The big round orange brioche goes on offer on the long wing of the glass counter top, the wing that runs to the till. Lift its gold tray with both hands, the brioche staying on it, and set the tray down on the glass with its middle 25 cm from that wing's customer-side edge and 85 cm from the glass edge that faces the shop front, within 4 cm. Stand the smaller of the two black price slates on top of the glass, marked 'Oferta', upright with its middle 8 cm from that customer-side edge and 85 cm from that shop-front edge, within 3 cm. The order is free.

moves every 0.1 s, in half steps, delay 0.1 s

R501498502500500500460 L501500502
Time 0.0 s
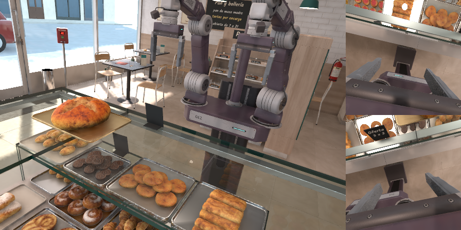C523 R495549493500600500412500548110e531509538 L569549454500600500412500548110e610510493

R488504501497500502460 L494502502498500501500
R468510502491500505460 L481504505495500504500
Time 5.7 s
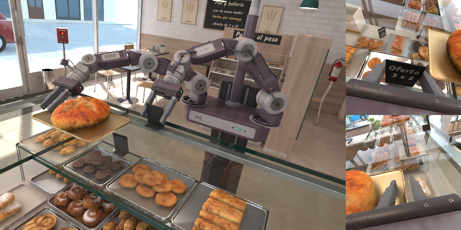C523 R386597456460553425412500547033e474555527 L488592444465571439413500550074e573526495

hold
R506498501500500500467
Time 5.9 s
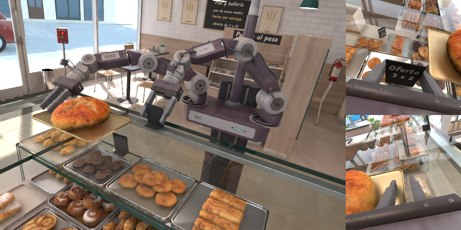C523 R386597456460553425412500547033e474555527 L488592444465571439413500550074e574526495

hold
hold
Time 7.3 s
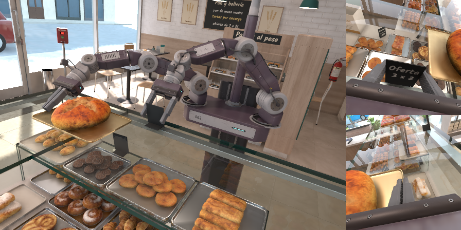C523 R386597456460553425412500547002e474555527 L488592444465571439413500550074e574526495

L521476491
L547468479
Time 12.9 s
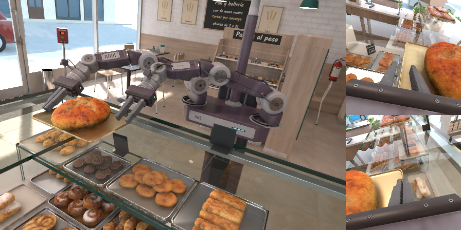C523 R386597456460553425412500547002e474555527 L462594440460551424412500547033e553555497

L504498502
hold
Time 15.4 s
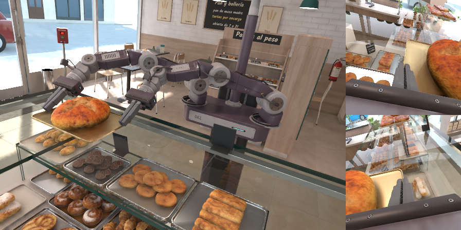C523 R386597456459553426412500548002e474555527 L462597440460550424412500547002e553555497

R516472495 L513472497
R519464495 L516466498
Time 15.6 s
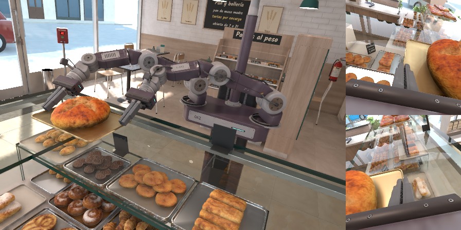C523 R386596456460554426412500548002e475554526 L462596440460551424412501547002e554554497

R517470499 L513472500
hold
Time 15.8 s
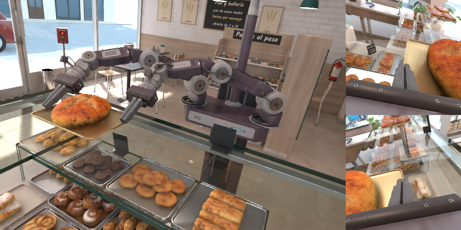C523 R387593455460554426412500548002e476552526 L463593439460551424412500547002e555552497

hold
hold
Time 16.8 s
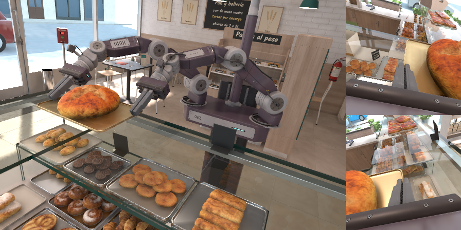C523 R400579444458553427413500549002e487537522 L476579427458551425413500548002e567533491

R573454434499500498500 L568454430498502501500
R573458434 L568458428
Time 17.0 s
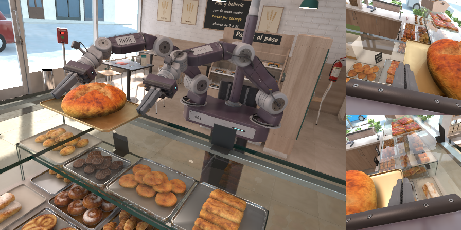C523 R405575439458553427413500550002e489535521 L481576421458551425413500549002e570531490

R574460433498502501500 L568462428498502501500
R574464433 L570464426
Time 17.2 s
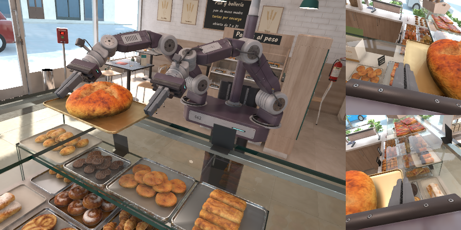C523 R414571430457553427414500551002e496531517 L489572411457551425413500550002e578525486

R576468432 L572468427498502501500
R578470430499500498500 L572472427
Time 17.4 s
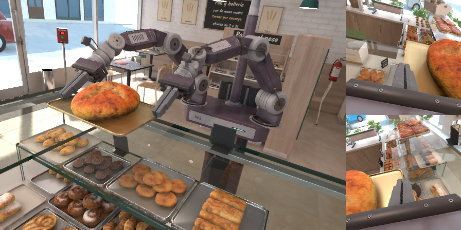C523 R421569422456553427414499551002e500530514 L497569403456551426414500551002e583522483

R578474430 L574474428
R579476432497502500500 L574476428498502501500
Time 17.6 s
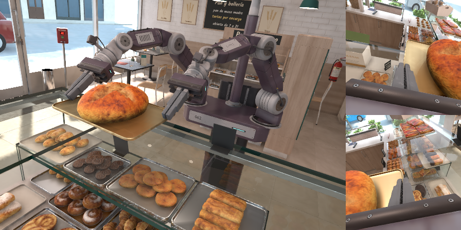C523 R426567417456554428414500552002e501530512 L502568398456551426414500551002e585521482

R580480434 L576478429
R581482435 L579482429
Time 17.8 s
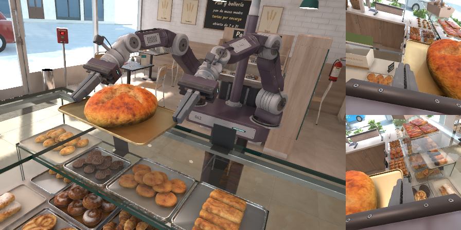C523 R436565408455553428415500553002e507530507 L511566388455551427415500552002e591519479

R585488437498500501500 L580486431498500501500
R585492440498502501500 L582492432498502501500
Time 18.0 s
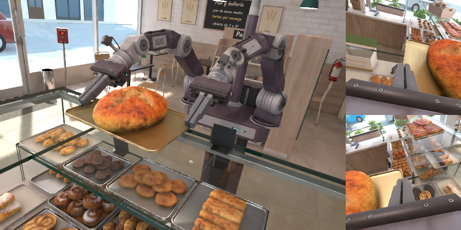C523 R444565401455553428415500553002e510531504 L519565381455551427415500552002e595519476

R586496444 L581496438
R583502451 L579500445
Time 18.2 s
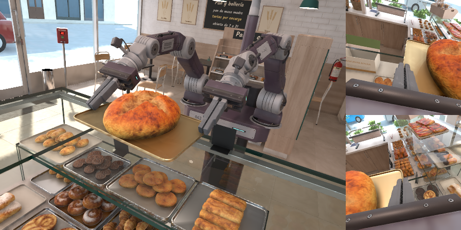C523 R450564396454553429416500554002e512531502 L525566375454551427415499553002e596518475

R575508460 L573504457497500500500
R568512470499500498500 L564510466
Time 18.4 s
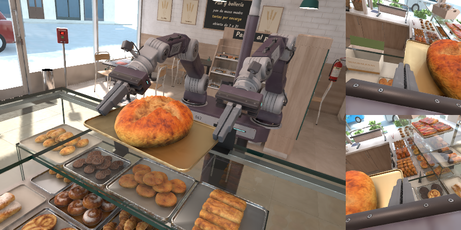C523 R458565391454553429416499554002e515533499 L533566370454551428415499553002e599518472

R560514479 L558514473
R556516485 L553516480
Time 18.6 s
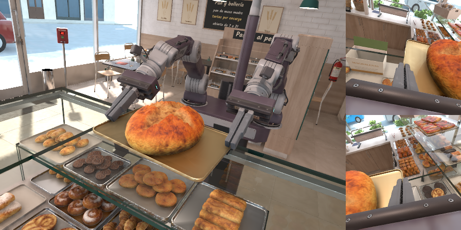C523 R466568387454553429416500555002e520534496 L541569365454551428416500554002e603519470

R551520488 L550520487
R550524492 L548526491
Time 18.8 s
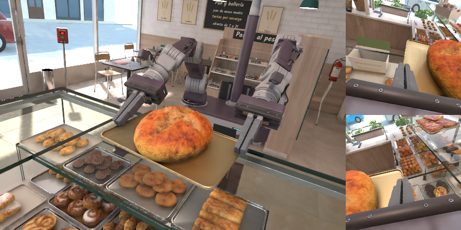C523 R470570385454553429416500555002e521534495 L545570364454551427416500554002e604519470

R548526496498500501500 L546530495500500500500
R546530500 L544534499
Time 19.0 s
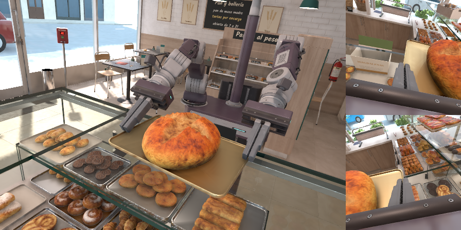C523 R475573384454553429416500555002e523534494 L549573362453551427416500554002e605519469

R545538506 L544542504
R543544510 L543548510
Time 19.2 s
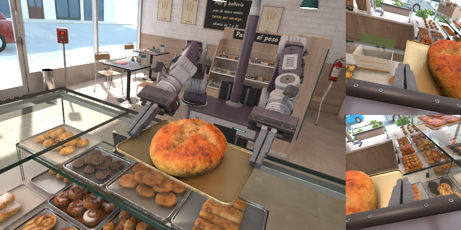C523 R480576383453553429416500555002e526533494 L554577361453551428416499554002e607519468

R539550515 L540552512
R535552519 L535554516499502498500
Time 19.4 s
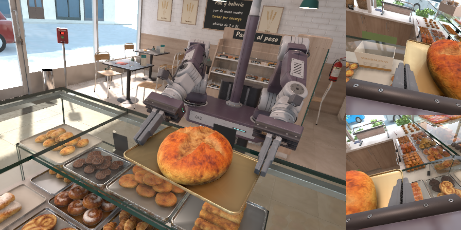C523 R485583384453553429416500555002e528533494 L559584362453550428416499554002e609519466

R527548519 L526550518
R519542518 L518542517
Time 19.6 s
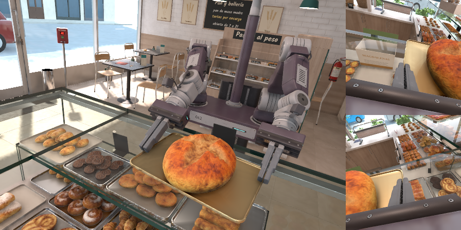C523 R488588385453553429416500555002e529532494 L562589363452550428416500555002e609520465

R513536517 L512536516
R509530515 L508528514
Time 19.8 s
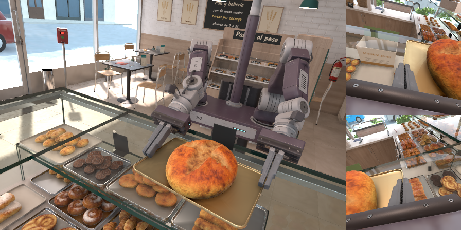C523 R490593386453553429416500555002e530533494 L564594364453550428416500555002e610521463

R504522512 L504518512
R503514510 L502512509500498500500
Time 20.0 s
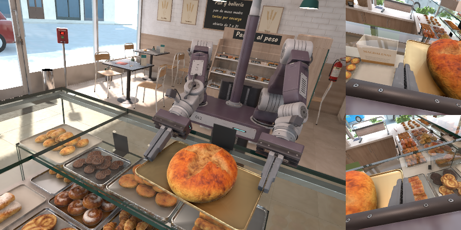C523 R490596387453553429416500555002e531533494 L565597365453550428416500555002e610521463

L500506507
hold
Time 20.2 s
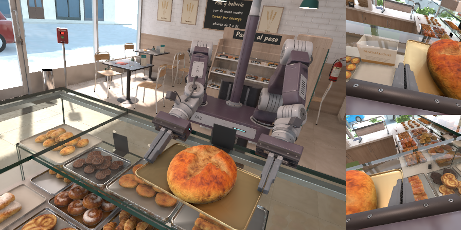C523 R490597387453553429416500555002e531533494 L565597365453550427416500554002e610521463

hold
hold
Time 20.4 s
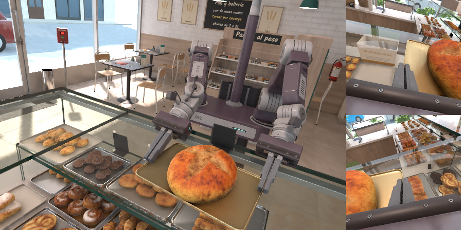C523 R490597388453553429416500555002e531533493 L565597366453550427416500554002e610521462

R500498503502500499514 L500504503502500499514
hold
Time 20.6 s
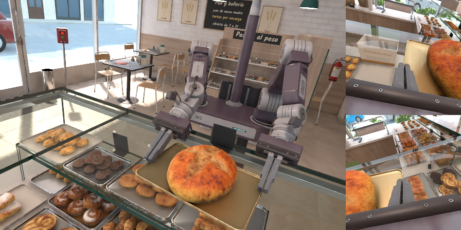C523 R490597388453553429416500555002e531533493 L565597366453550427416500554002e610521462

R500496503 L500502503
R500494503 L501498504
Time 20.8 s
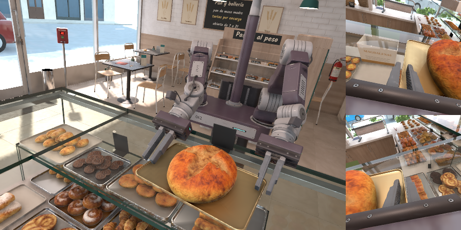C523 R490597388454553429416500555016e530533493 L565597366453550427416500554016e610522462

R500488503 L501492504
R501480504498500501524 L501482504500500500524
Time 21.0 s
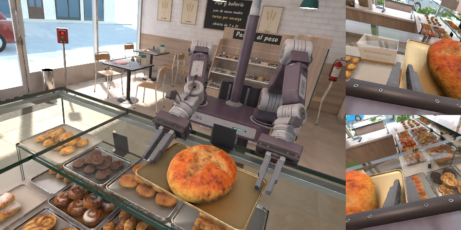C523 R490596388454553429416500555016e530533494 L565597366453550427416500554016e610521463

R503466510 L502466509
R508452517 L508450517
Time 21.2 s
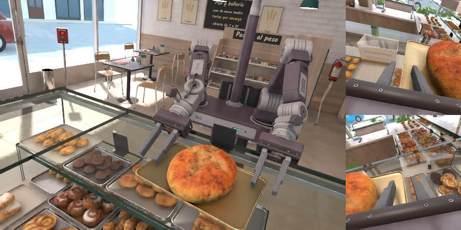C523 R491593388453553429416500555040e531531495 L565594366453550427416500554040e610520465

R515436529 L515436526
R521428537 L521426537
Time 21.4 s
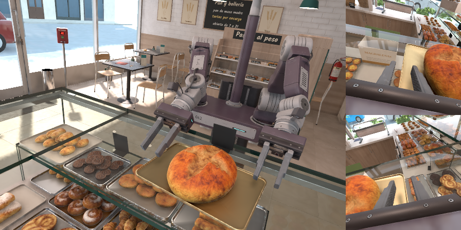C523 R491588389453553429416500555040e531530496 L566589367453550427416500554040e611519467

R526430543 L526428543
R527436545 L526436543
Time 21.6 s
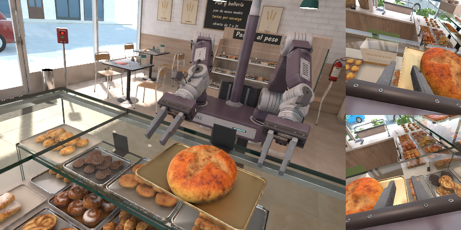C523 R494581393453552429416500555040e533526501 L568582371453550427416500554040e613515473

R521452534 L520454533
R511472521 L513472520
